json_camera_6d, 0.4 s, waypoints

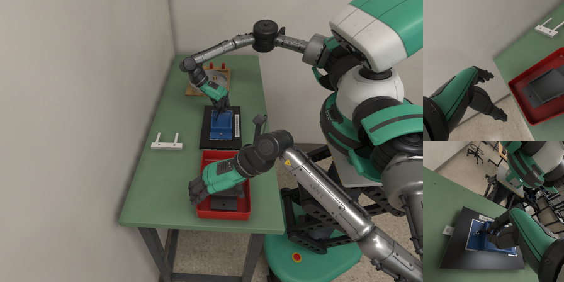R 37 -132 1012, 11 71 69, 94 15 -31, 0, tips 14 38 124, 24 53 126, 5 54 125, -10 43 56, -22 42 51. L 18 129 616, 1 71 70, 100 5 -7, 96, tips 15 10 124, 21 -102 125, 4 -104 125, -12 -104 121, -28 -102 104. Base. Camera 695, -2 -71 -71
{"right": {"position": [0.037, -0.132, 1.012], "rotation": [0.325, -0.686, 0.651, 0.939, 0.153, -0.307], "gripper": 0.000, "thumb": [0.014, 0.038, 0.124], "index": [0.024, 0.053, 0.126], "middle": [0.005, 0.054, 0.125], "ring": [-0.010, 0.043, 0.056], "little": [-0.022, 0.042, 0.051]}, "left": {"position": [0.018, 0.129, 0.616], "rotation": [0.080, -0.702, 0.707, 0.997, 0.046, -0.067], "gripper": 0.096, "thumb": [0.015, 0.010, 0.124], "index": [0.021, -0.102, 0.125], "middle": [0.004, -0.104, 0.125], "ring": [-0.012, -0.104, 0.121], "little": [-0.028, -0.102, 0.104]}, "base": [0.000, 0.000, 0.000]}

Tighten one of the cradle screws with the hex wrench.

{"right": {"position": [0.034, -0.133, 1.013], "rotation": [0.450, -0.651, 0.612, 0.886, 0.241, -0.395], "gripper": 0.000, "thumb": [0.017, 0.054, 0.118], "index": [0.022, 0.044, 0.123], "middle": [0.006, 0.046, 0.121], "ring": [-0.010, 0.043, 0.056], "little": [-0.022, 0.042, 0.052]}, "left": {"position": [0.017, 0.128, 0.616], "rotation": [0.080, -0.700, 0.709, 0.997, 0.041, -0.072], "gripper": 0.096, "thumb": [0.015, 0.011, 0.124], "index": [0.021, -0.103, 0.126], "middle": [0.004, -0.103, 0.126], "ring": [-0.012, -0.104, 0.121], "little": [-0.028, -0.103, 0.103]}, "base": [0.000, 0.000, 0.000]}
